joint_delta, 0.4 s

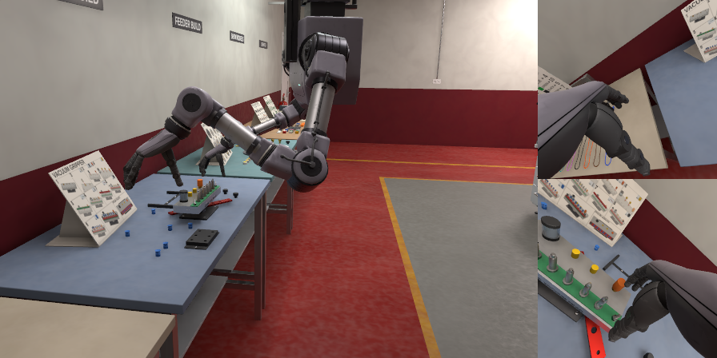R joints -30 51 104 23 -36 36, 363 -513 147, 0 0 -100, 98 -18 0, 78, tips 15 1 126, 25 93 126, 5 96 125, -15 95 122, -38 95 107. L joints 10 30 120 26 -90 14, 498 375 336, 0 0 -100, -100 0 0, 96, tips 15 12 123, 26 -105 124, 5 -106 125, -16 -106 122, -40 -102 103. Torso joints 689. Base. Camera 342 1475 615, -11 -96 -24, -99 11 1

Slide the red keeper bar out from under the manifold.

R520401430289408790476t501509498i498483500m500482501r502482500l503486502 L500502500501500501500i500500500m500500500 B500500500
